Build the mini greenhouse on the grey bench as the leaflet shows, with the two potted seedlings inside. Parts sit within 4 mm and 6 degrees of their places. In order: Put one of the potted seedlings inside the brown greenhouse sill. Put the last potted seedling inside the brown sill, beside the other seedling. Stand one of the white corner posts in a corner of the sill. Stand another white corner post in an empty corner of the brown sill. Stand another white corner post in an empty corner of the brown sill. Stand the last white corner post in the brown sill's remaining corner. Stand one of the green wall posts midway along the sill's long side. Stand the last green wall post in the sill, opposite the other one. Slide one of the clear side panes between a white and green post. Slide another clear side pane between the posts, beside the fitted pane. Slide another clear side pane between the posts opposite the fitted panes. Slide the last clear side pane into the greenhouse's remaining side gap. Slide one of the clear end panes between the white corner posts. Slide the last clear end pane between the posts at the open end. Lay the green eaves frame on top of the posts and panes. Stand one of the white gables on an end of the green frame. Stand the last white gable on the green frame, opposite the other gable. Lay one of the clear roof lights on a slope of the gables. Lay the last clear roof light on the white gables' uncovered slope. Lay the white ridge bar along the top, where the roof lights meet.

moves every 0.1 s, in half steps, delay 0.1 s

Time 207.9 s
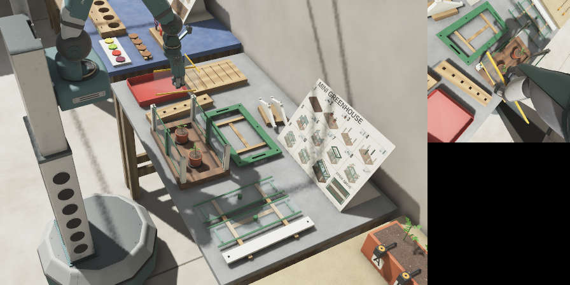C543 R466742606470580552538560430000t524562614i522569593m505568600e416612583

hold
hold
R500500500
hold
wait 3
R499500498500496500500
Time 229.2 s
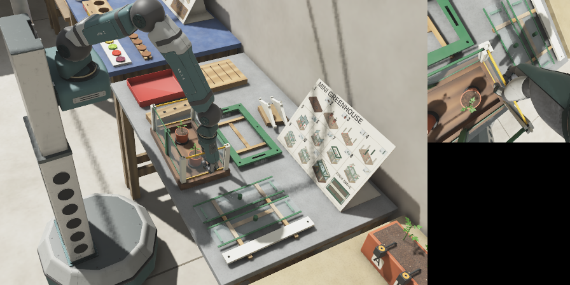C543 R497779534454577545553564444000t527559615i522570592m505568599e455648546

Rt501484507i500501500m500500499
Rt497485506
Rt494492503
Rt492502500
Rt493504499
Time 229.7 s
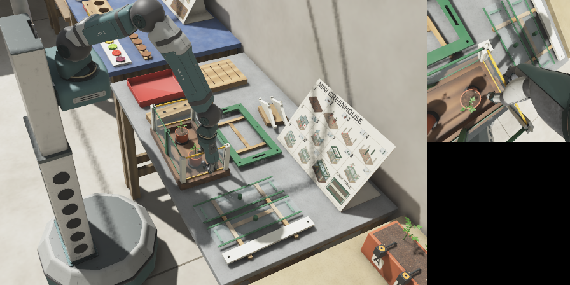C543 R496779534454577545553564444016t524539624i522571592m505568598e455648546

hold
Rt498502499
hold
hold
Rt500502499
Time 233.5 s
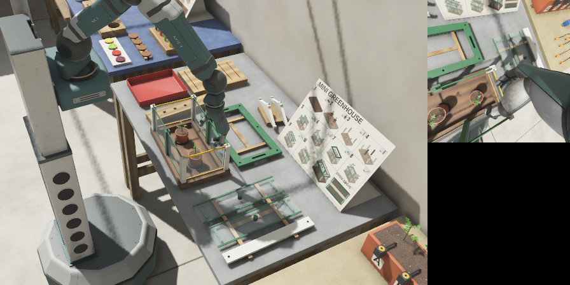C543 R504753541455583533568556453054t515512624i521580625m504582625e446632555

R547508557492470481500t500501500i500498500m500499500
R547516559492470481500t500513498i500492499m500495499
R548528561492468481500t500504500i500497500m500499500
R549538562492468481500t501514498i500491499m500494499
R549542564492470481500t500495501i500504501m500501501
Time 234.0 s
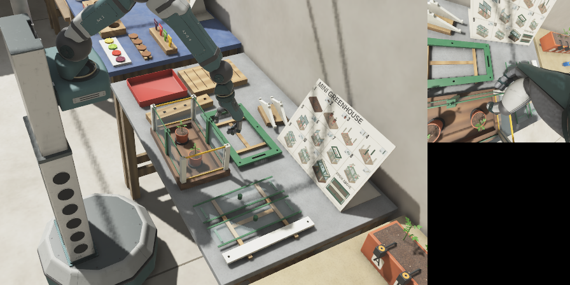C543 R517757555462591515587541473039t515521623i521573625m505576625e450635563

R550544566494470481500
R550544568494470479500t499492501i500506500
R549544571494470479500
R550544575492470480500
R551544576492470480500
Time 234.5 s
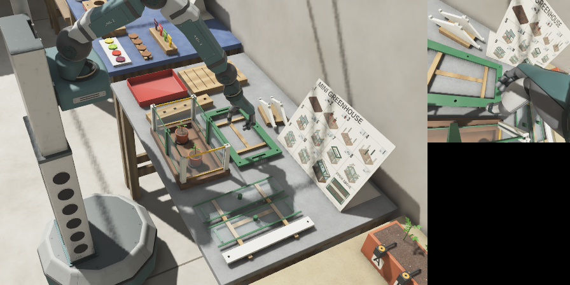C543 R532769572476597499597524498045t515517624i521577625m504577626e459644572

R551542578494470479500
R551540578493470477500
R551540583493470477500
R549540583493472477500
R541542571494476481500
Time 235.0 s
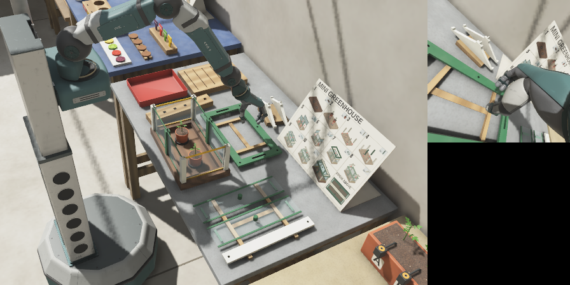C543 R547780592497599487597506525046t515517624i521577625m504577626e466657583

R530542558495482485500
R520534538497488490500
R510524520498494494500
R504512507501498496500
hold
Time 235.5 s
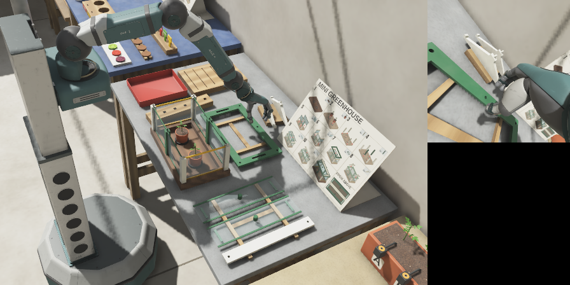C543 R555789605510598484592497540046t515517624i521577625m504577626e470669589

hold
R501500502
hold
hold
hold
R499508498
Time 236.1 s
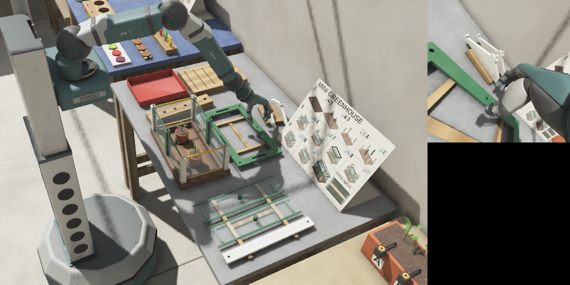C543 R555790605511598484592496540046t515517624i521577625m504577626e470670589

R497518499
R499532498
R499540498
R499536498
R500524500
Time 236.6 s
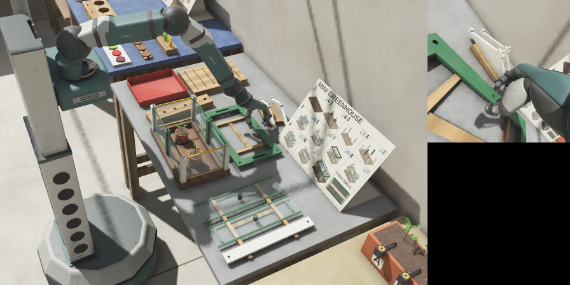C543 R554797605511598484592496540046t515517624i521577625m504577626e471675589

hold
hold
hold
hold
R500500500501500502500t500517500i500492501m499490500
Rt500522498i501485498m500484495
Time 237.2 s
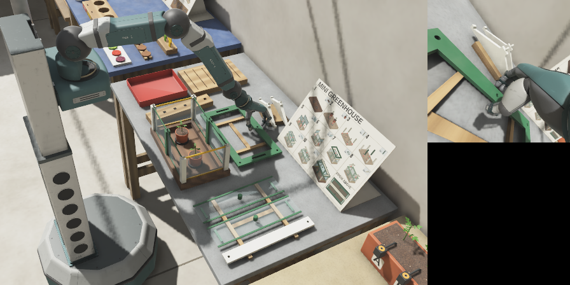C543 R555799605511598484592496540045t515517624i521577625m504577626e472678590

R500500500500500500500t501525496i501483497m500484495
Rt503527491i500484495m501484493
Rt502528491i500484495m500485493
Rt501528491m500485493
Rt500529490
Ri498484495
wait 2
R500496500
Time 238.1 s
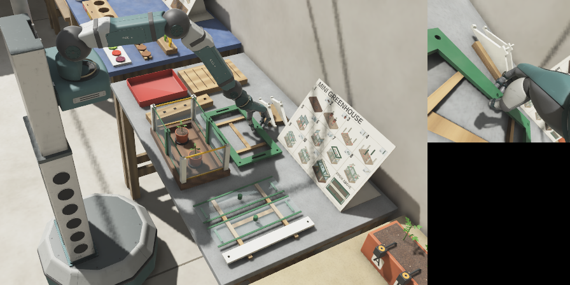C543 R555799605510598484592497539024t513528625i524566624m503568624e472678589

R500490500
R500478500498498501500
R500468500497498503500
R499456503496496508500
R501446502493494511500
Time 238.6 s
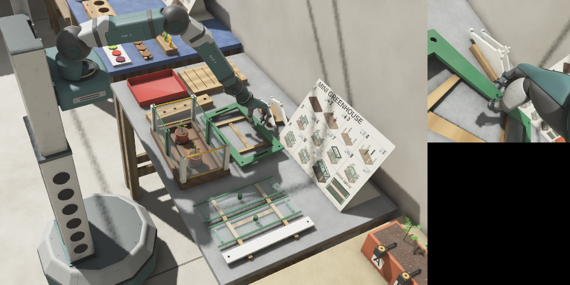C543 R555794605509598483591499540024t513527625i524565624m503567623e471674589

R503444501493492513500
R502448499493494513500
R502460499495496510500
R502472499496496508500
hold
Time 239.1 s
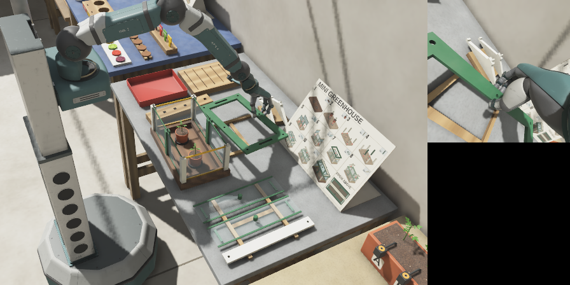C543 R555782605501598478589509545024t513527625i524565624m503567623e468665589

hold
R499498498
hold
hold
hold
hold
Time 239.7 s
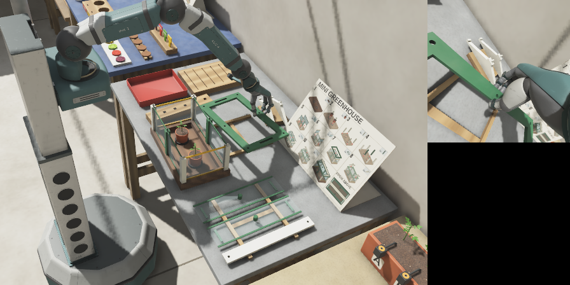C543 R555781605500597477588510546024t513527625i524565624m503567623e468665589

R500488500
R500474500
R499454498
R499436498499500503500
R501418497
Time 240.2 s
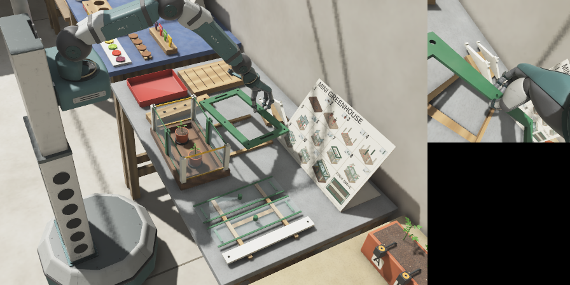C543 R555774605500597477588510546024t513527625i524565624m503567623e467661589

R501412497
R501418497
R500430500
R500452500
R499472498
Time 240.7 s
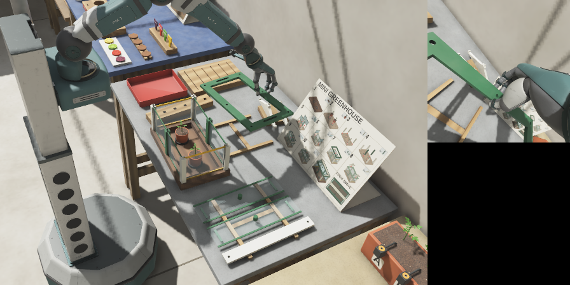C543 R555753605500597477588511546024t513527625i524565624m503567623e460648588

R501488497
hold
hold
hold
B496500503
B485500512
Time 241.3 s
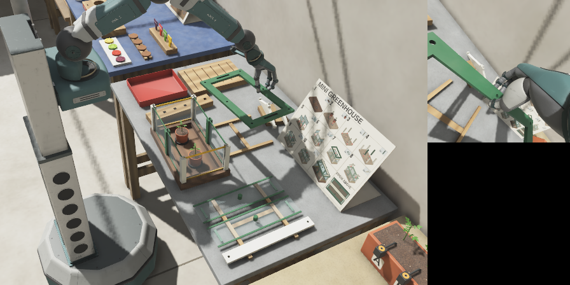C543 R555751605499597477588511546024t513527625i524565624m503567623e459646588

B470499523
R493494498 B456499534
B447498539
R497496499 B444498543
B446498541
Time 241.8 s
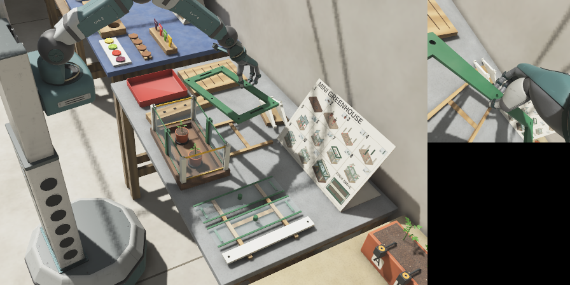C543 R535751613501597477584511554024t513527625i524565624m503567623e442646586

B452498536
B464499527
R504502499 B479500514
R506504498
hold
